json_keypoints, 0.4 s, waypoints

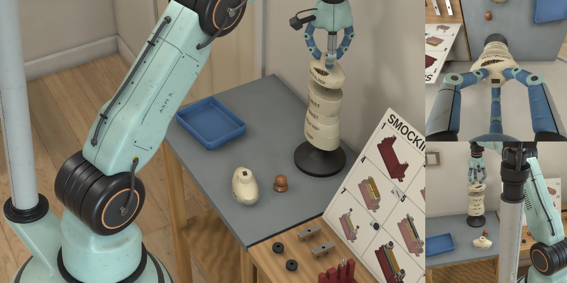R 590 52 311, 1 0 -100, 66 75 1, 30, tips 0 -24 146, 20 11 146, -19 11 146. Base. Camera -376 -808 1206, 44 60 -67, 78 -62 -4
{"arm": {"points": [588.6, 51.8, 431.1, 573.1, 32.8, 310.9, 606.2, 70.6, 311.2], "thumb": [0.0, -24.3, 145.7], "index": [20.0, 10.9, 145.7], "middle": [-19.4, 10.9, 145.9]}, "base": [0.0, 0.0, 0.000]}

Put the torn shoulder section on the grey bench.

{"arm": {"points": [581.6, 55.2, 474.2, 570.8, 41.9, 354.2, 593.7, 68.4, 354.3], "thumb": [0.0, -9.8, 139.7], "index": [2.5, 0.9, 136.2], "middle": [-1.9, 0.4, 136.4]}}
